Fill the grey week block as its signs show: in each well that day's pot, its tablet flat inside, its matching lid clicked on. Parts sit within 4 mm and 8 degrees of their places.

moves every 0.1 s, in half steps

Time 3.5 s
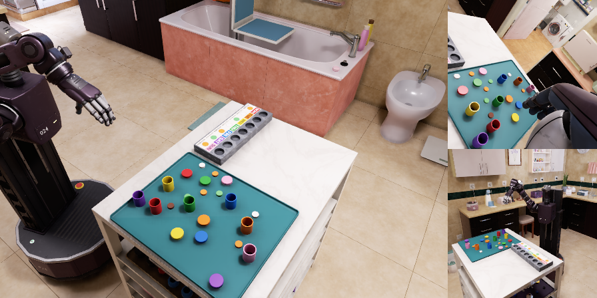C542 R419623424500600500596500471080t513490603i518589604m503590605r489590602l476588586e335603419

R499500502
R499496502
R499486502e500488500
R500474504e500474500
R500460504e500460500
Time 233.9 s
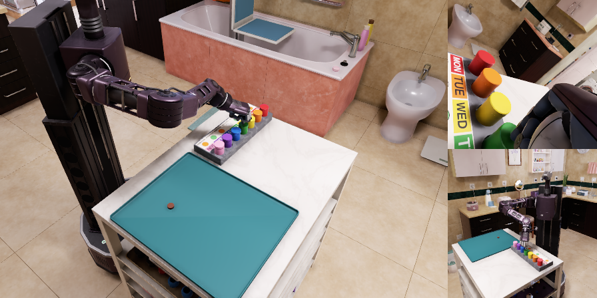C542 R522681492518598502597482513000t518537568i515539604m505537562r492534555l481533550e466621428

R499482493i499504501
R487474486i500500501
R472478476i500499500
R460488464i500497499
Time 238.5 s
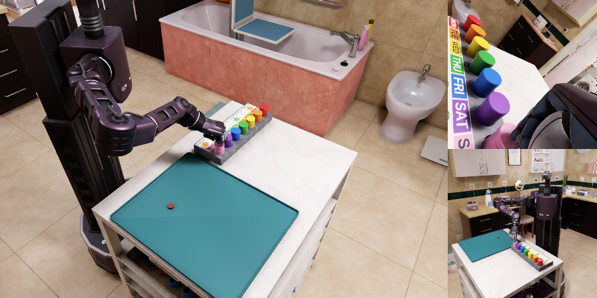C542 R500681464518598502597482513000t518537568i514540605m505537562r492534555l481533550e439622402

R497534501
R499536502
hold
hold
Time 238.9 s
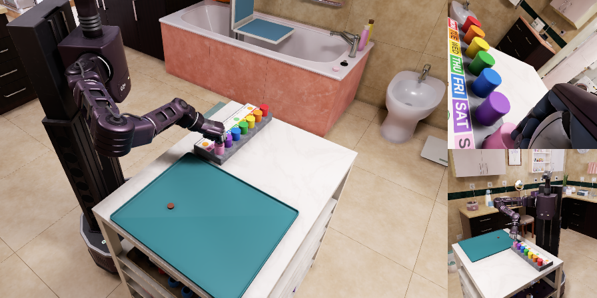C542 R500681463520598502597479513000t518537568i514540605m505537562r492534555l481533550e439623402

R501520498i500501500
R499504497
R500494496
R500482496i500501500
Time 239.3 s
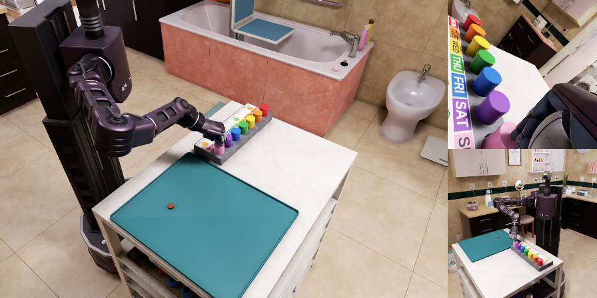C542 R500681463518598502598482513000t518537568i515539604m505537562r492534555l481533550e438622401

R498466499i500501500e496474500
R496452503i500501500
R495438504i500501500
R493426501i499500500
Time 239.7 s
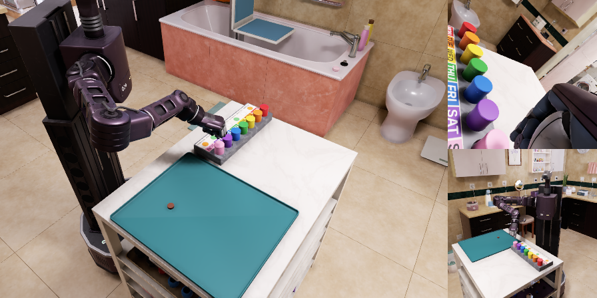C542 R500672463518598502598482513000t518537568i515538604m505537562r492534555l481533550e436617401

R479424498i499500500
R462434499i500501501
R454460497i500502501
R456484498
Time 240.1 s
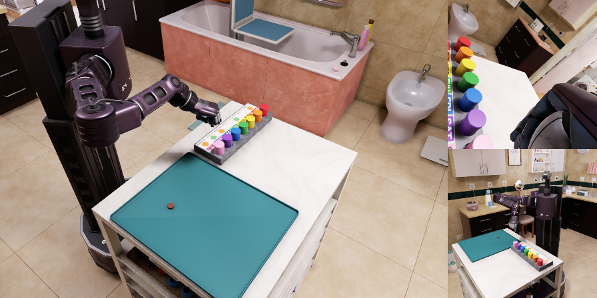C542 R494660462518598502598482513000t518537568i515539604m505537562r492534555l481533550e430612399

R471498499
R488502501
hold
hold
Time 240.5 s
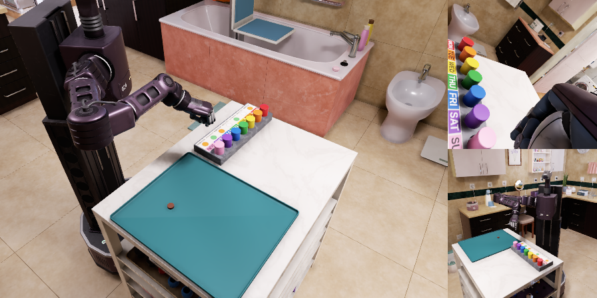C542 R490660461518598502598482513000t518537568i515540605m505537562r492534555l481533550e428613397

hold
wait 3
Rt500500502i499503501m500500501
Rt499499514i499515503m499501510r500499504l500499501
Rt497484532i500532504m499508527r499500521l501498512
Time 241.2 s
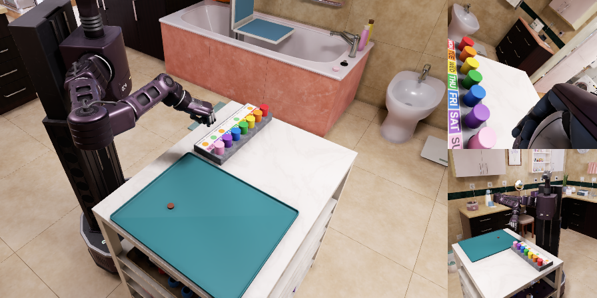C542 R490660461518598502598482513000t517537576i514548607m505537569r492533558l481532551e428613397

Rt496465534i502540500m498532539r498522542l499509532
Rt496456520i503531498m499550531r497546542l496537538
Ri502521496m499543514r499554523l494555522
Rt499483498i502510497m500522501r500532505l497542505
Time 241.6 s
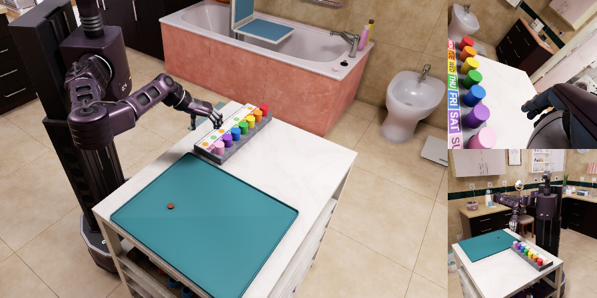C542 R490660461518598502598482513078t513494604i516586605m503585606r489580604l477575591e428613397

Rm500508499r500515498l499522494
Rr500506499l500508496
hold
Rm500501500
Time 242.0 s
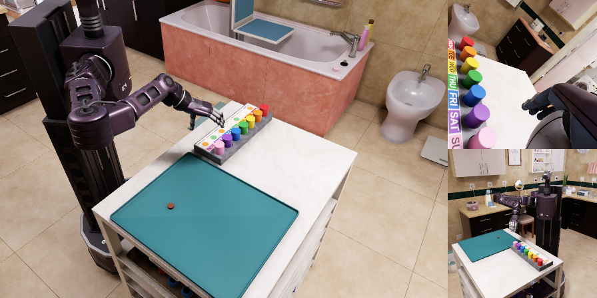C542 R490660461518598502598482513080t512490603i517586605m503589605r490589602l476588586e428613397

Rr500501500
hold
hold
hold
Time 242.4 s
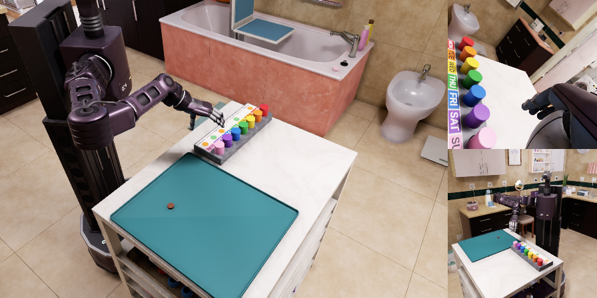C542 R490660461518598502598482513080t512490603i517586605m503589605r490590602l476588586e428613397

hold
hold
hold
hold
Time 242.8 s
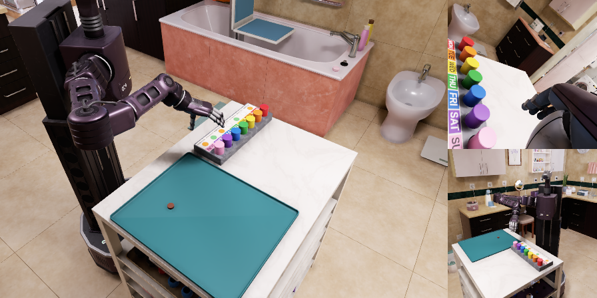C542 R490660461518598502598482513080t512490603i517586605m503589605r490590602l476588586e428613397

done
